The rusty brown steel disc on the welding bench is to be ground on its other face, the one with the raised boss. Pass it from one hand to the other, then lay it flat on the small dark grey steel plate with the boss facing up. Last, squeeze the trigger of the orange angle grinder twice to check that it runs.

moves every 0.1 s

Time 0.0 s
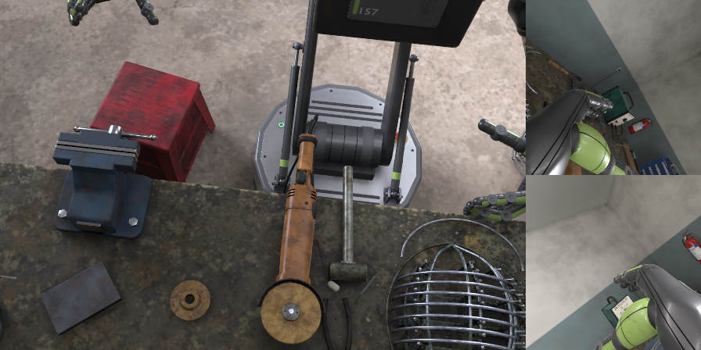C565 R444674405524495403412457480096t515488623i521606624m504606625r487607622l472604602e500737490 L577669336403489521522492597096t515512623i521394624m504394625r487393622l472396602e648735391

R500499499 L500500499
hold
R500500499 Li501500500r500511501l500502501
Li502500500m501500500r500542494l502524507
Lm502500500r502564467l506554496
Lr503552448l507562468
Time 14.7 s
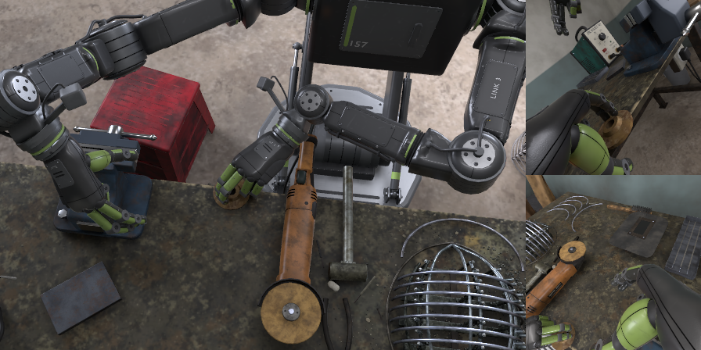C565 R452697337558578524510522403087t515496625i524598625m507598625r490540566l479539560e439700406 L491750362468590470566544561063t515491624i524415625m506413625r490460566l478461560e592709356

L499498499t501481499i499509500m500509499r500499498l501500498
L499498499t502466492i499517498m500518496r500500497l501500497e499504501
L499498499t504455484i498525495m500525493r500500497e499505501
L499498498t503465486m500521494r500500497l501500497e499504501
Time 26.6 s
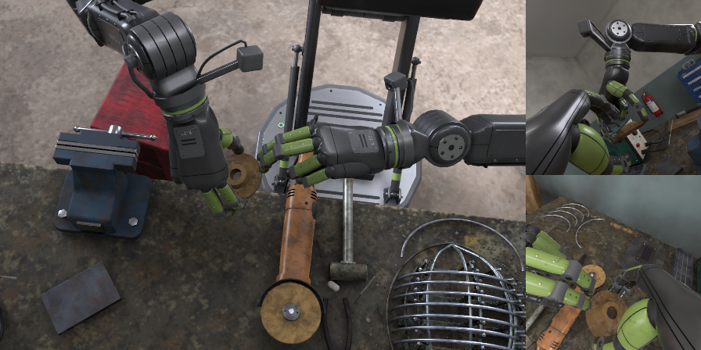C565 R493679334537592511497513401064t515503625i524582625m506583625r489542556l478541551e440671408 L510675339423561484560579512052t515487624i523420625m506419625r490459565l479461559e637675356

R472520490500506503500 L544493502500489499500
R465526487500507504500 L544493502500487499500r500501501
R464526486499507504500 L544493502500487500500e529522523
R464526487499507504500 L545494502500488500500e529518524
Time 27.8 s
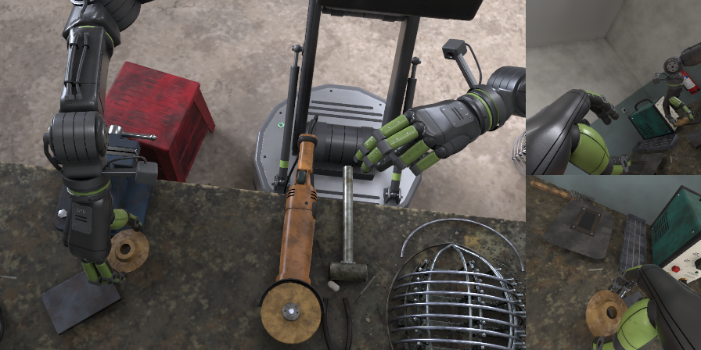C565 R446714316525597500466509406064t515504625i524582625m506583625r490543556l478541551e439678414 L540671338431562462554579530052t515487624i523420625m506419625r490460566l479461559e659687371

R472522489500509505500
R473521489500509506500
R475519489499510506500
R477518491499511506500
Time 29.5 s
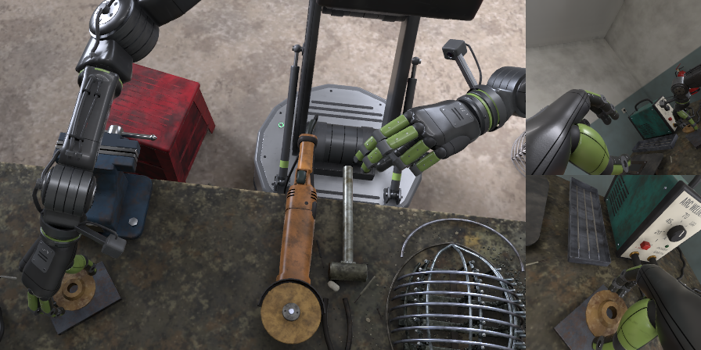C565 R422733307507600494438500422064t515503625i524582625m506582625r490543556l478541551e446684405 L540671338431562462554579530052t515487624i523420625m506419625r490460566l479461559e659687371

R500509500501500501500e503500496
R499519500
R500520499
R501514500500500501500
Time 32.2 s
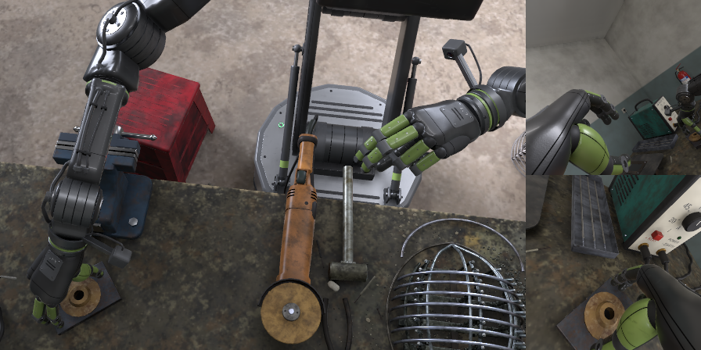C565 R422741306505600496438500422088t515496625i524598626m506598625r490540566l478539560e448686403 L540671338431562462554579530052t515487624i523420625m506419625r490460566l479461559e659687371

R502462502
R506463504499499500500
R516465508496497500500
R527468513493495500500
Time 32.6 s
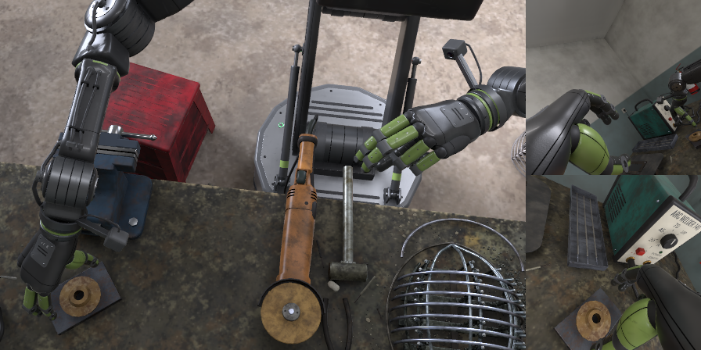C565 R423728307505600494438498421088t515496625i524598626m506598625r490540566l478539560e443681407 L540671338431562462554579530052t515487624i523420625m506419625r490460566l479461559e659687371

R537473518490494500500e482494533
R543478521488492499500
R546481523488491499500
R547482523488491499500
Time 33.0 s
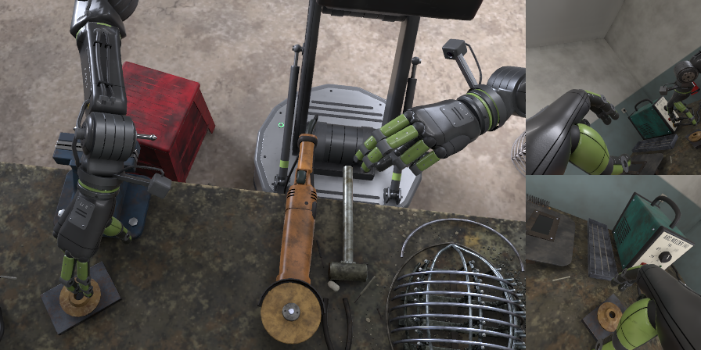C565 R442716315506597477448483416088t515496625i524598626m506598625r490540566l478539560e436679422 L540671338431562462554579530052t515487624i523420625m506419625r490460566l479461559e659687371

R545485524486491499500
R543489526485490499500
R539494527485489499500
R535498528484489500500
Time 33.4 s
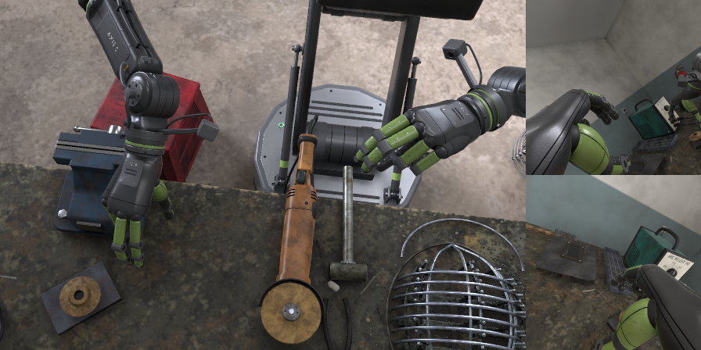C565 R461711325512590458461465415088t515496625i524598626m506598625r490540566l478539560e432674436 L541671338431562462554579530052t515487624i523420625m506419625r490460566l479461559e659687371

R531502529484490500500
R528504528484490499500
R526505526484489499500
R526505526485489500500e499493516
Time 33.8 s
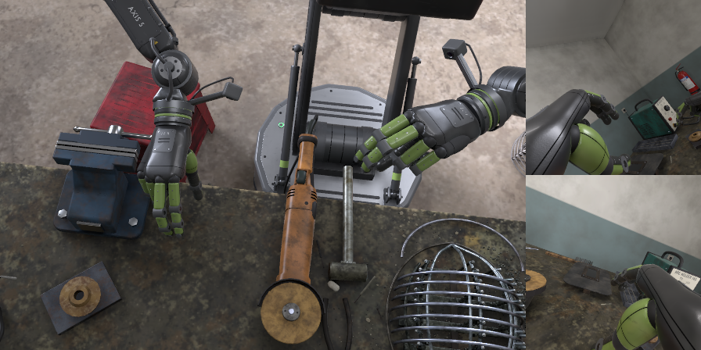C565 R474712337520578441474446420088t515496625i524598626m506598625r490540566l478539560e431670447 L540671338431562462554579530052t515487624i523420625m506419625r490460566l479461559e659687371

R525505526485490500500
R526505526485490499500
R526506526484489499500
R524508526484489500500e507519516
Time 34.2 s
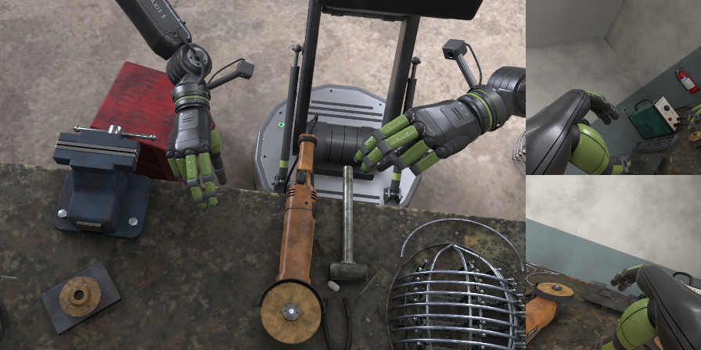C565 R485715347530564430486430430088t515496625i524598626m506598625r490540566l478539560e432672453 L540671338431562462554579530052t515487624i523420625m506419625r490460566l479461559e659687371

R523512527483489500500e508522515
R522514526484489500500e510525512
R519514521486490500500
R514512516489491500500e506515500
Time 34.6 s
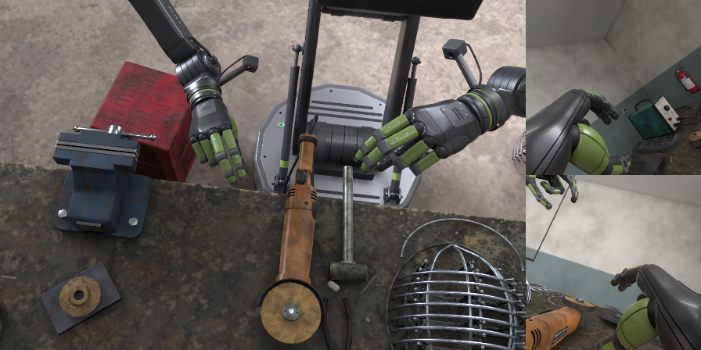C565 R494721358541548422495416446088t515496625i524598626m506598625r490540566l478539560e436681458 L540671338431562462554579530052t515487624i523420625m506419625r490460566l479461559e659687371

R512511513491492500500e500505488
R511511512491493500500e496500478
R509511512491494500500e496499473
R508510512492494500500e497499473
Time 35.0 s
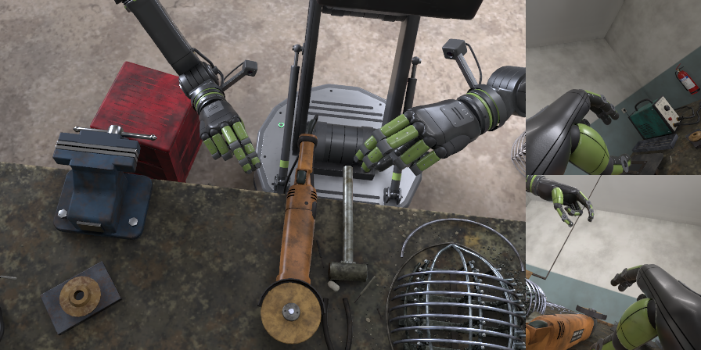C565 R498725363549538421499410456088t515496625i524598626m506598625r490540566l478539560e435683451 L541671338431562462554579530052t515487624i523420625m506419625r490460566l479461559e659687371

R508511512492494500500e500503476
R510514514491494500500e503509477
R513518518489492501500e507515476
R516521519486490501500e511522475
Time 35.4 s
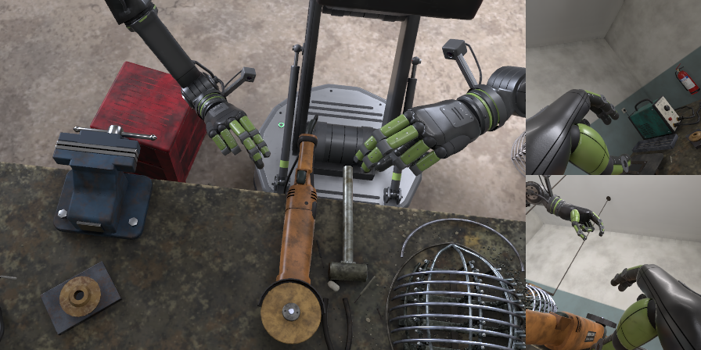C565 R503731369557525422503404472088t515496625i524598626m506598625r490540566l478539560e436686440 L540671338431562462554579530052t515487624i523420625m506419625r490460566l479461559e659687371

R518521513486489500500e515526475
R519519505487490500500e518526474
R518514495490492500500e517520474
R515509490493495501500e514514477
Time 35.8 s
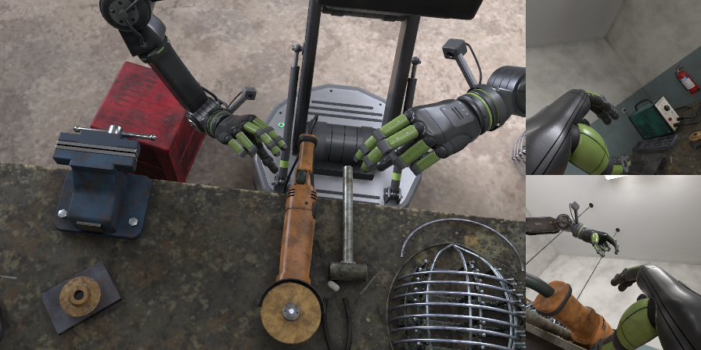C565 R509738372567511426506401490088t515496625i524598626m506598625r490540566l478539560e443697429 L540671338431562462554579530052t515487624i523420625m506419625r490460566l479461559e659687371

R509504493
hold
R500499501500500500500
R500499501
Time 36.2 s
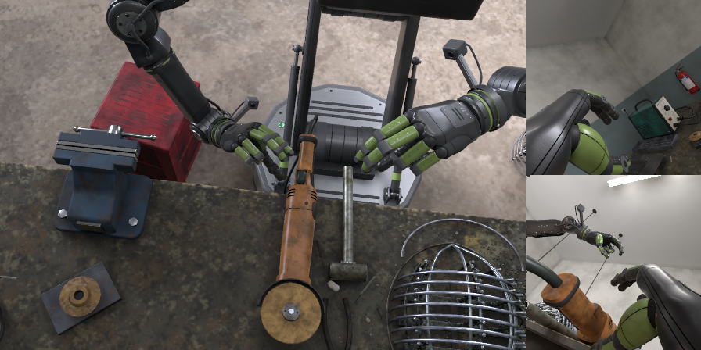C565 R512740370569509428506400494088t515496625i524598626m506598625r490540566l478539560e445698426 L541671338431562462554579530052t515487624i523420625m506419625r490460566l479461559e659687371

hold
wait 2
R500500501
hold
hold
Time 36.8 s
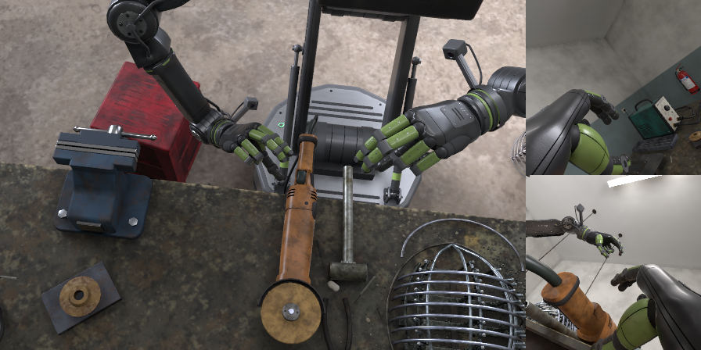C565 R512740370569509428506400494088t515496625i524598626m506598625r490540566l478539560e445699426 L541671338431562462554579530052t515487624i523420625m506419625r490460566l479461559e659687371

hold
Rt500499500i499500500m500498500
Rt500497500i497503500m499479496
Rt500495499i494505499m498459481
Rt501494498i493506498m500451458
Ri494504498m501467455
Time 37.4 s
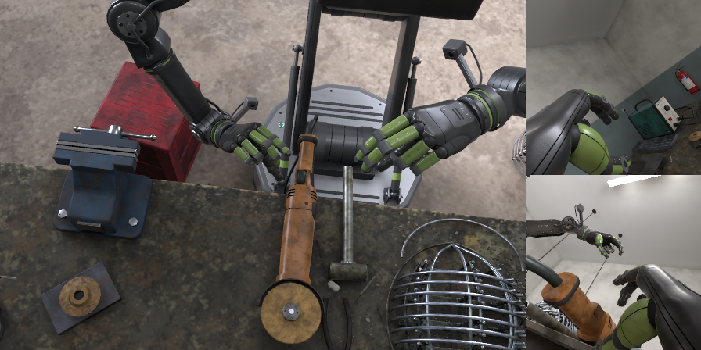C565 R512740370569509428506400494078t515492624i520602625m504566614r490540566l478539560e445699426 L541671338431562462554579530052t515487624i523420625m506419625r490460566l479461559e659687371

Rt500497499
hold
Rm500500496
hold
hold
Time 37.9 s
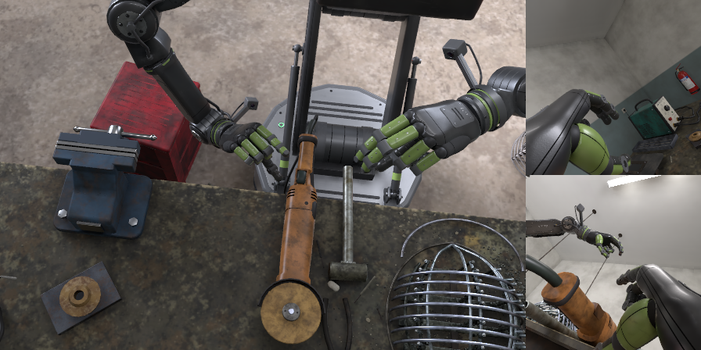C565 R512740370569509428506400494072t515488623i515606623m506544574r490540566l478539560e445699426 L541671338431562462554579530052t515487624i523420625m506419625r490460566l479461559e659687371

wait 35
R504500498t500504501i500496501
R507500495t500517502i500481502
R508499494
R507499494t500513500
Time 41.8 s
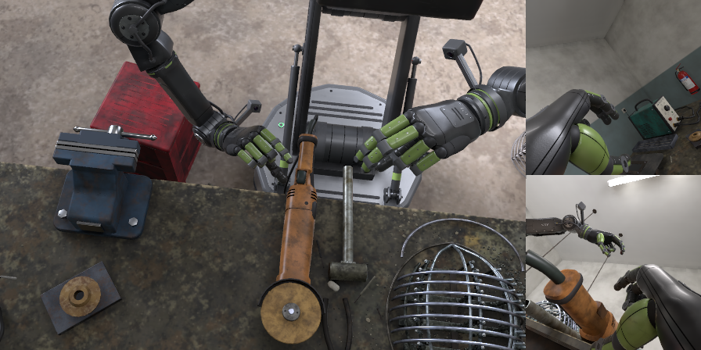C565 R514741368569509428506400494051t515501625i515590625m506544574r490540566l478539560e446700425 L541671338431562462554579530052t515487624i523420625m506419625r490460566l479461559e659687371

R507500494t500503500i500496500
R507500494i500499500
R508500495t500502500
R508500495
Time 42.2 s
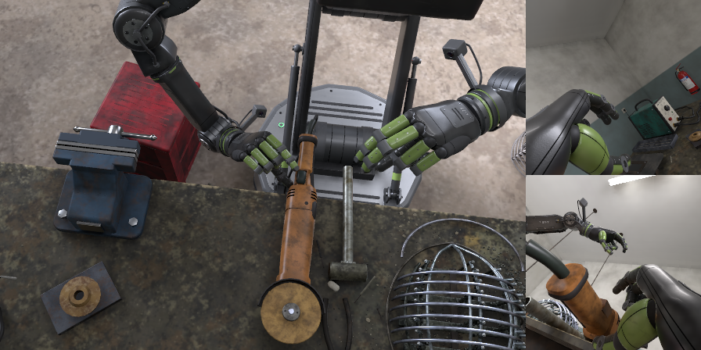C565 R517741365569509428506400494046t515504625i515587625m506544574r490540566l478539560e448701423 L541671338431562462554579530052t515487624i523420625m506419625r490460566l479461559e659687371

R508500495
R507500495
R504499497
hold
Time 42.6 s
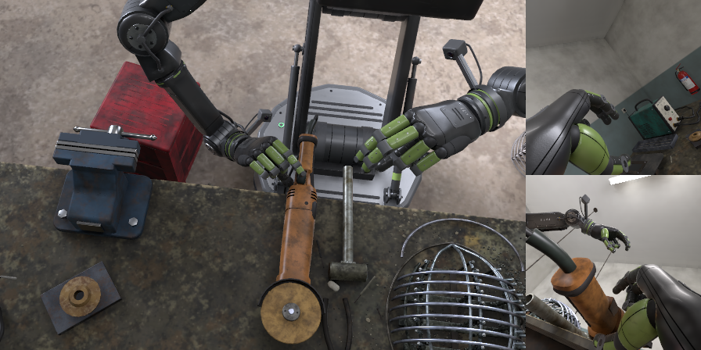C565 R520741363569509428506400494043t515507625i515587625m506544574r490540566l478539560e449702422 L541671338431562462554579530052t515487624i523420625m506419625r490460566l479461559e659687371

hold
hold
Rt500511500i500488500
hold
Rt500510500i500489500
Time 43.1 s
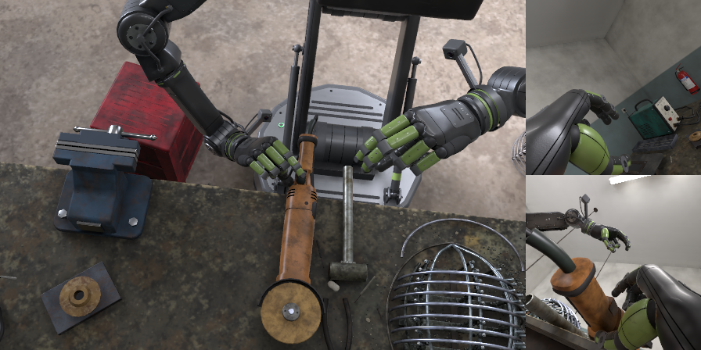C565 R520741363569509428506400494036t515511625i515581626m506544574r490540566l478539560e449702422 L541671338431562462554579530052t515487624i523420625m506419625r490460566l479461559e659687371

Rt500500499i500500499
Rt501507499i501495499m500500499r500500498l501501499
Rt501516498i501487498m500500497r500500497l501500497
Rt502522497i502481496l501500497
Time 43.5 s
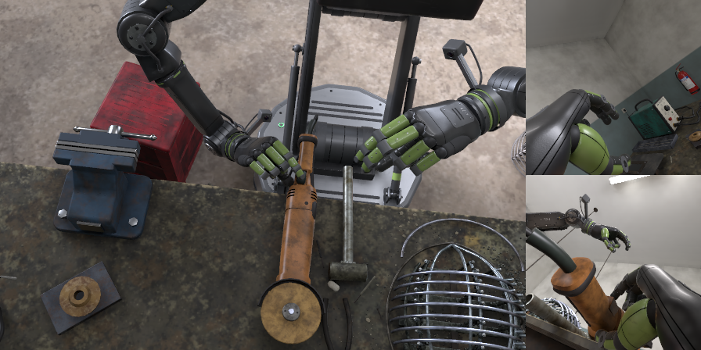C565 R520741363569509428506400494030t515513624i516572625m506544573r490540565l479539558e449702422 L541671338431562462554579530052t515487624i523420625m506419625r490460566l479461559e659687371

Rm500500497r500500497l501500497
Rt502527495i502482495m500500497r500500497l501501497
R501498501t502527494m500500497
Rm500500497r500500497l500500498
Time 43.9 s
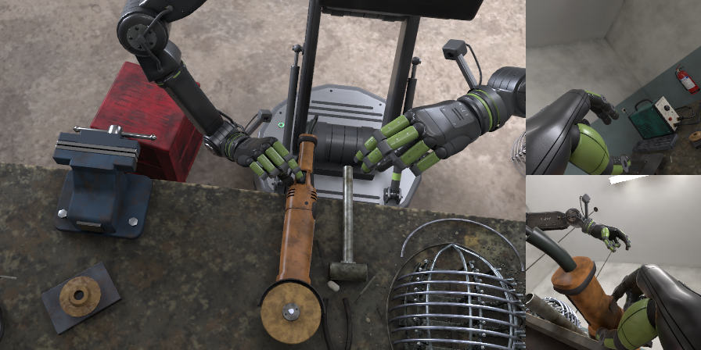C565 R519742363569509428507400494025t515515624i516567624m506544569r490540561l479540555e449702422 L540671338431562462554579530052t515487624i523420625m506419625r490460566l479461559e659687371

Rm500500497l500500498
Rt502525495m500500497r500501497l500500498
Rm500500497l500501498
hold
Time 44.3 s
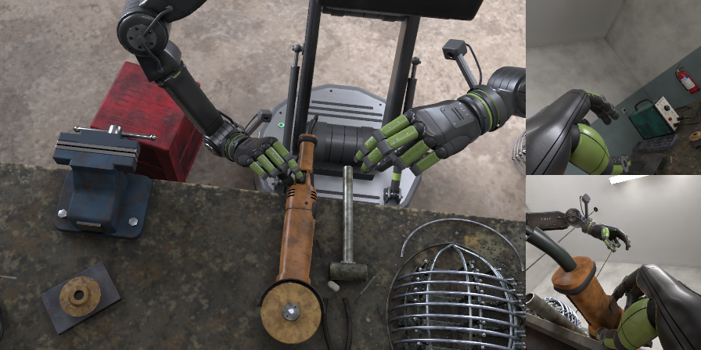C565 R519742363569509428507400494025t515515624i516567624m506544565r490541558l479540552e449702422 L540671338431562462554579530052t515487624i523420625m506419625r490460566l479461559e659687371

R501496501m500501498r500501498l500501499
hold
R501496501
Rr499502499l500501499
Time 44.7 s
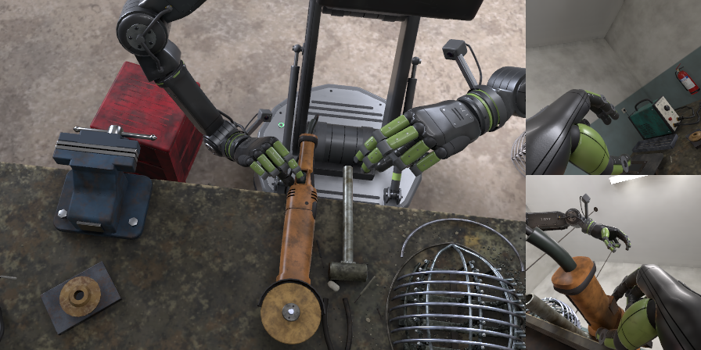C565 R520741363569509428507400494026t515515624i516567624m506545563r490541556l478541551e449702422 L540671338431562462554579530052t515487624i523420625m506419625r490460566l479461559e659687371

hold
hold
hold
Rt501513498i501492498
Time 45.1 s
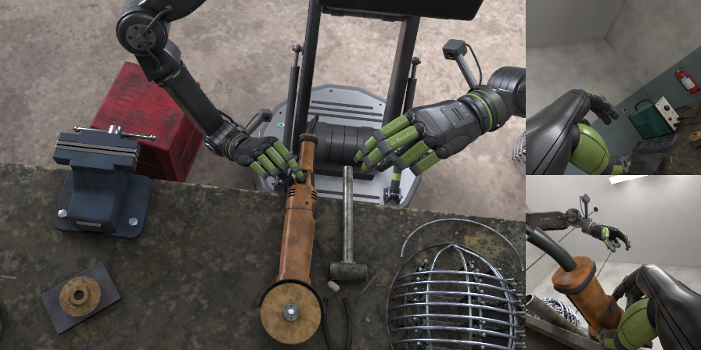C565 R520741363569509428507400494026t515515624i516567624m506545563r490543556l478542551e449702422 L540671338431562462554579530052t515487624i523420625m506419625r490460566l479461559e659687371

R501497501t499500500i500499500
Rt500498500i500502500
Rt500499500i500504500
R500500501t501495500i500513501m500499503r500499502l500499501
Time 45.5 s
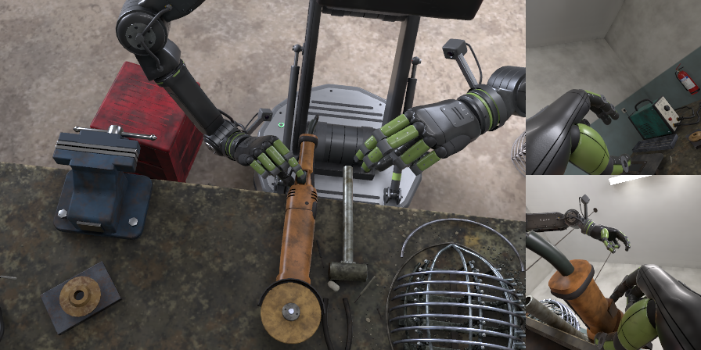C565 R520741363569508428506400494033t515509624i516570624m506545563r490543556l478542551e449702422 L541671338431562462554579530052t515487624i523420625m506419625r490460566l479461559e659687371

Rt501494500i500517501m500500506r501496504l501497503
Rt501494500m500500506r500499505l500499504
Rt500501500i500506500m500500506r500499503l501499503
Rm500499505r500501505l501499506
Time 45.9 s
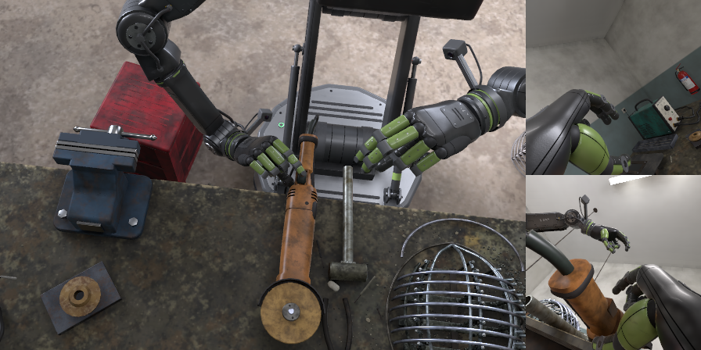C565 R520741363569508428506400494047t516504624i516586626m506544570r490541560l478540554e449702422 L541671338431562462554579530052t515487624i523420625m506419625r490460566l479461559e659687371

Rm500499504
R501500501
R500501501t500501500r500500502
R500501501m500500501
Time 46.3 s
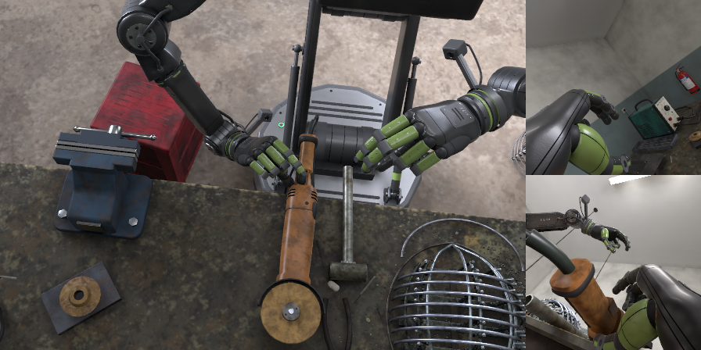C565 R520741363569509428506400494043t515507624i516586626m506543574r490541564l479539559e449702422 L541671338431562462554579530052t515487624i523420625m506419625r490460566l479461559e659687371

hold
Rr500499501
hold
Rt500502500i500498500
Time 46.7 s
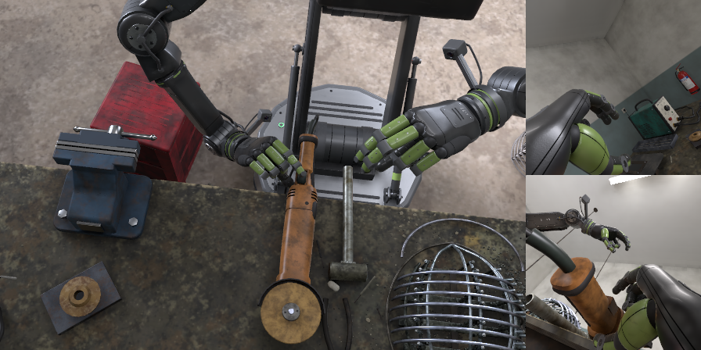C565 R519741363569509428506400494043t515507624i516586626m506543574r490540566l479539559e449702422 L541671338431562462554579530052t515487624i523420625m506419625r490460566l479461559e659687371

Rt500511500i500489500
Rt500511500
Rt500511500i500489500
Rt500501500i500499500
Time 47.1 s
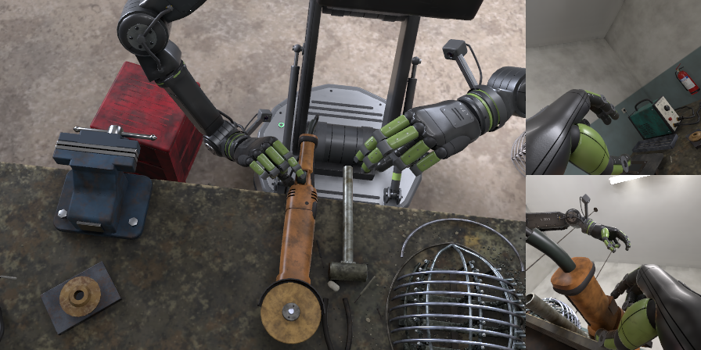C565 R519742363569509428506400494030t515514625i516575626m506543574r490540566l479539559e449702422 L541671338431562462554579530052t515487624i523420625m506419625r490460566l479461559e659687371

Rt500508499i500494499m500500498r500501498l500501499
Rt501517497i501486497m500500497r500500497l500500497
Rt502522496i502482495m500500497l501500497
Rm500500497r500500497l501501497
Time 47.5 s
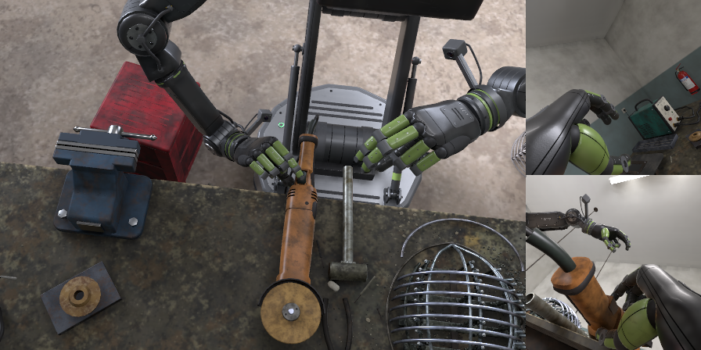C565 R519742363569509428507400494026t515515624i516570625m506543572r490540563l479539557e449702422 L541671338431562462554579530052t515487624i523420625m506419625r490460566l479461559e659687371

Rt502527494i502481495m500500497r500500497l501501497
Rm500500497
Ri502484496m500500497r500500497l500500498
Rt502525495m500500497l500500498
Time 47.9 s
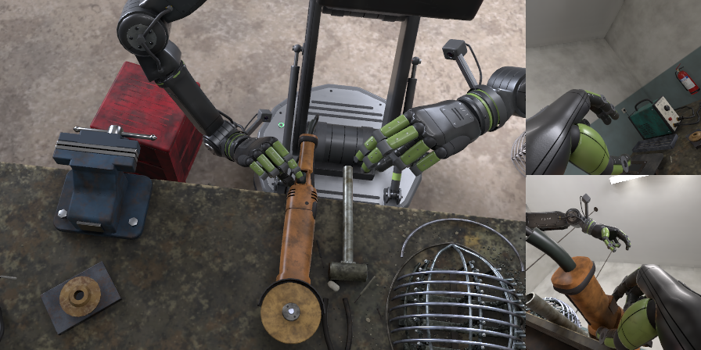C565 R519742363569509428507400494024t515516624i516567625m506543568r490540560l479540554e449702422 L540671338431562462554579530052t515487624i523420625m506419625r490460566l479461559e659687371

Rm500500497r500501497
Rt502526494m500500497l500501498
R501497501
R502496501m500501498r499501498
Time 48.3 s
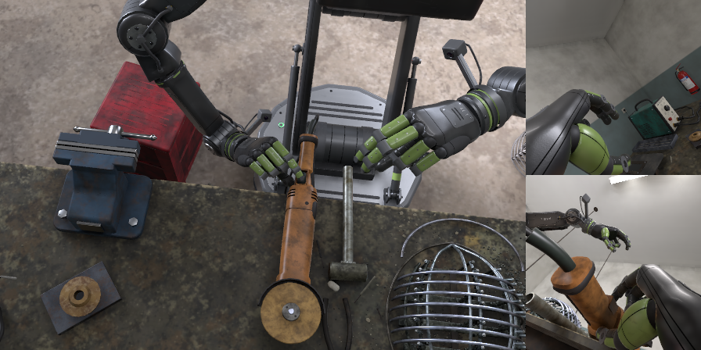C565 R519742363569509428507400494024t515516624i516567625m506543564r490541557l479541552e449702422 L540671338431562462554579530052t515487624i523420625m506419625r490460566l479461559e659687371

hold
R501496501m500501499r499501499l500501499
hold
hold
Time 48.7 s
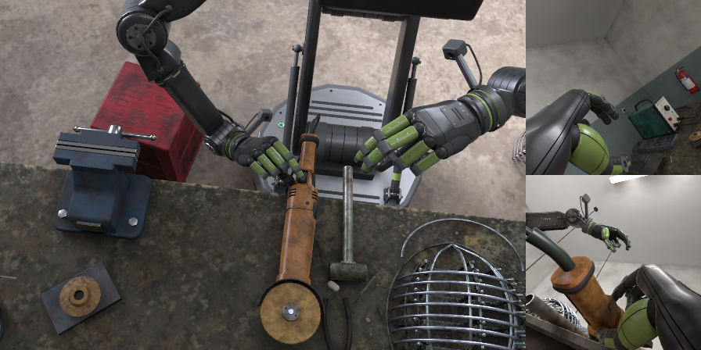C565 R520741363569509428507400494025t515516624i516567625m506545563r490542556l478542551e449702422 L541671338431562462554579530052t515487624i523420625m506419625r490460566l479461559e659687371

hold
R500497501t501522496i501487496r500501500
Rt500509499i500494499
R499497502t500499500i500501500r500499500
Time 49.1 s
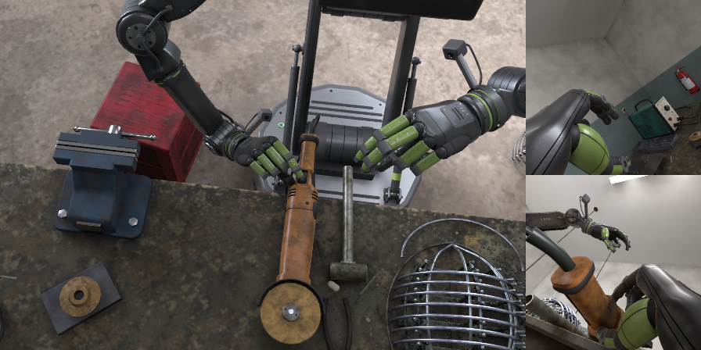C565 R520741363569509428507400494026t515515625i516567625m506545563r490542556l478542551e449702422 L541671338431562462554579530052t515487624i523420625m506419625r490460566l479461559e659687371

Rt500498500i500503500r500499500
R499499502t501499500i501504500
Rt500491499i500517500m500499504r500500503l500499503
R500500502t501478499i500528501m500500506r500499503
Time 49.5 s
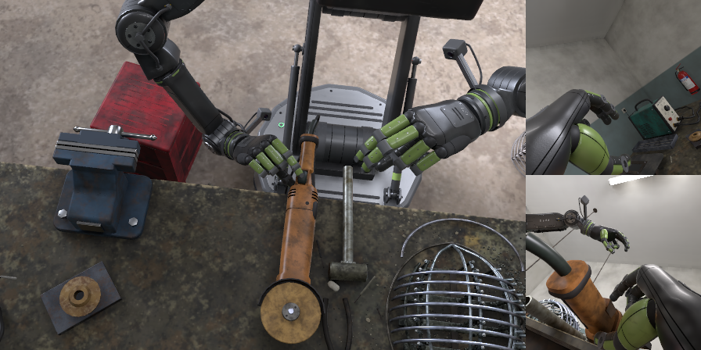C565 R519741363569508428506400494036t515509625i516574625m506544564r490541557l478541551e449702422 L541671338431562462554579530052t515487624i523420625m506419625r490460566l479461559e659687371

R499500503t500479498i499526500m500500506r500499507l501498506
R495499506t500490500m500500506l500499503
R491498510i500505499m500499505
R487498516t500503501i500502500r500500502l500500502
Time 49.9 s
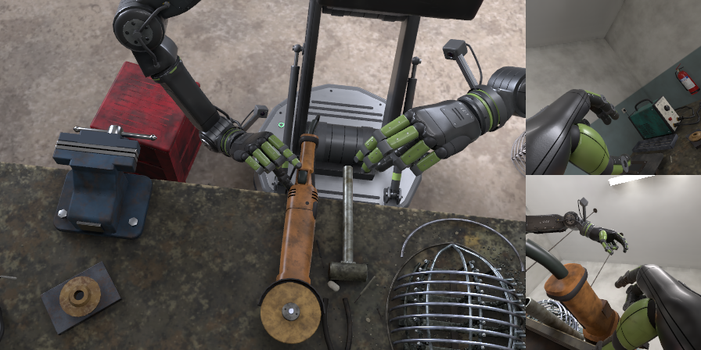C565 R517740366569509428506400494067t515490624i515600625m506544572r490540563l478540556e447701423 L541671338431562462554579530052t515487624i523420625m506419625r490460566l479461559e659687371

R482498520m500500502r500500502
R479497522r500500502
R478496524l501500502
R478496525m500500501r500500501
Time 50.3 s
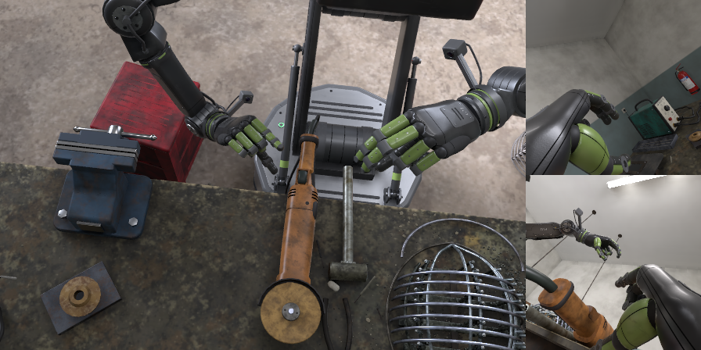C565 R508739375569509428506400494065t515492624i515601625m506544574r490540565l478540558e443696429 L540671338431562462554579530052t515487624i523420625m506419625r490460566l479461559e659687371

R479496522e492489508
R487497514
hold
hold
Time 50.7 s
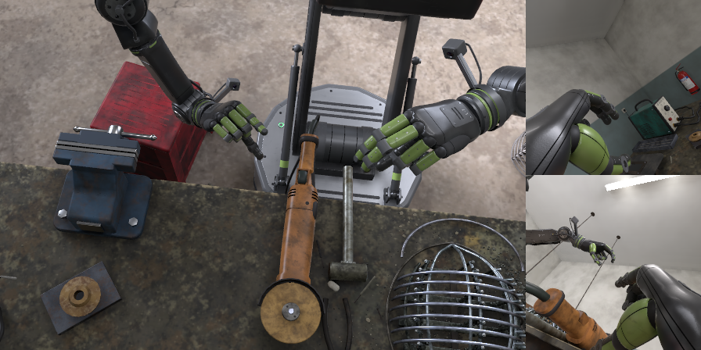C565 R502739381569509428506400494065t515492624i515601625m506543574r490540566l479540559e441693431 L540671338431562462554579530052t515487624i523420625m506419625r490460566l479461559e659687371

hold
hold
hold
R501500501
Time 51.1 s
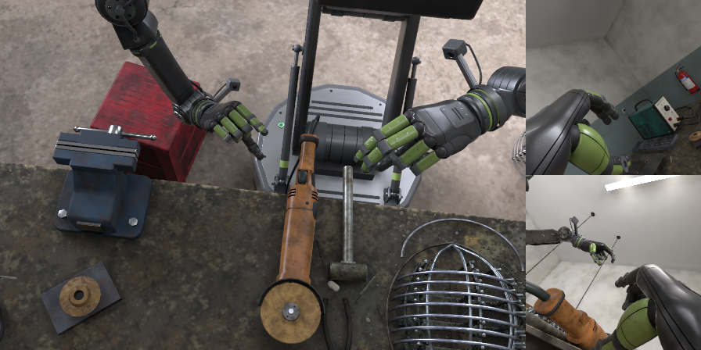C565 R502739381569509428506400494065t515492624i515601625m506543574r490540566l479540559e441693431 L540671338431562462554579530052t515487624i523420625m506419625r490460566l479461559e659687371

R501501500
hold
hold
hold
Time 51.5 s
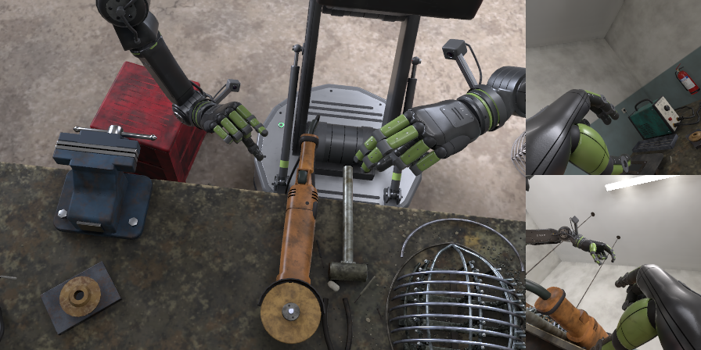C565 R502739381569509428506400494065t515492624i515601625m506543574r490540566l479540559e441694431 L540671338431562462554579530052t515487624i523420625m506419625r490460566l479461559e659687371

hold
hold
hold
hold
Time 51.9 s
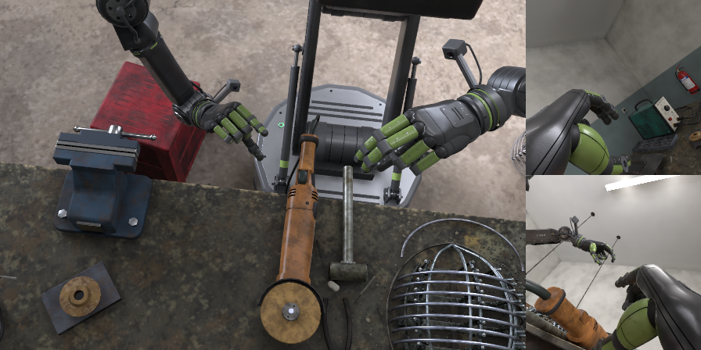C565 R502739381569509428506400494065t515492624i515601625m506543574r490540566l479540559e441694431 L540671338431562462554579530052t515487624i523420625m506419625r490460566l479461559e659687371

hold
hold
hold
hold
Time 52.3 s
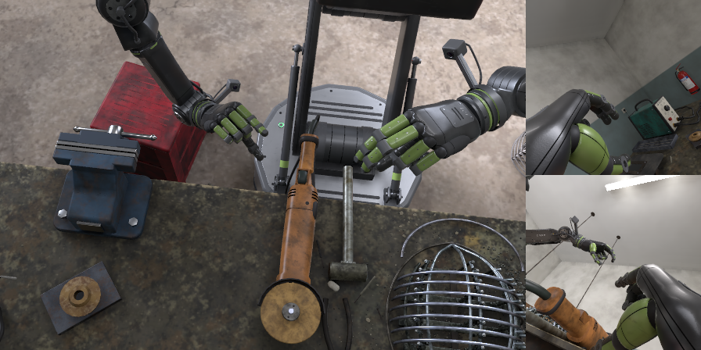C565 R502739381569509428506400494065t515492624i515601625m506543574r490540566l479540559e441694431 L540671338431562462554579530052t515487624i523420625m506419625r490460566l479461559e659687371

hold
hold
hold
